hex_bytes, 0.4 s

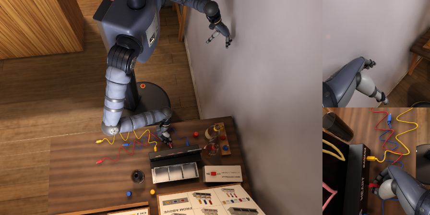R 76 1306 258, 57 56 -61, -71 70 -2, 1, tips 15 35 124, 17 58 125, 6 45 63, -10 42 56, -22 41 51. L 350 1053 792, -11 98 -17, -98 -7 19, 96, tips 15 12 123, 21 -106 124, 4 -106 125, -13 -107 122, -28 -104 102. Base. Camera 1350, 2 94 35, 100 -2 0

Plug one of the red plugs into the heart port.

80181481C7F280C81EFFF800800800800800800800800800800800800800800800800800800800800800000800800800800800800800800800800800800800800800800800800
